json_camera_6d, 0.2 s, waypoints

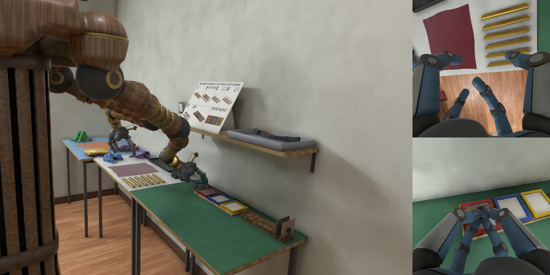R -12 269 1648, 75 57 34, -16 65 -75, 3, tips 0 -11 178, 11 0 178, -1 12 178, -12 0 178. L -539 92 1803, 7 87 48, 94 11 -33, 123, tips 0 83 179, 70 0 179, 0 -60 179, 13 0 156. Base. Camera 627, 5 -98 -17
{"right": {"position": [-0.012, 0.269, 1.648], "rotation": [0.645, -0.504, -0.575, -0.161, 0.645, -0.747], "gripper": 0.003, "thumb": [0.000, -0.011, 0.178], "index": [0.011, 0.000, 0.178], "middle": [-0.001, 0.012, 0.178], "ring": [-0.012, 0.000, 0.178]}, "left": {"position": [-0.539, 0.092, 1.803], "rotation": [0.337, -0.476, 0.812, 0.939, 0.105, -0.328], "gripper": 0.123, "thumb": [0.000, 0.083, 0.179], "index": [0.070, 0.000, 0.179], "middle": [0.000, -0.060, 0.179], "ring": [0.013, 0.000, 0.156]}, "base": [0.000, 0.000, 0.000]}

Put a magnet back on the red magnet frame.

{"right": {"position": [-0.012, 0.271, 1.648], "rotation": [0.649, -0.521, -0.555, -0.142, 0.633, -0.761], "gripper": 0.000, "thumb": [-0.001, 0.001, 0.171], "index": [-0.003, 0.003, 0.170], "middle": [0.003, -0.004, 0.168], "ring": [0.004, -0.008, 0.168]}, "left": {"position": [-0.539, 0.093, 1.803], "rotation": [0.338, -0.476, 0.812, 0.939, 0.106, -0.328], "gripper": 0.123, "thumb": [0.000, 0.083, 0.179], "index": [0.070, 0.000, 0.179], "middle": [0.000, -0.060, 0.179], "ring": [0.013, 0.000, 0.156]}, "base": [0.000, 0.000, 0.000]}
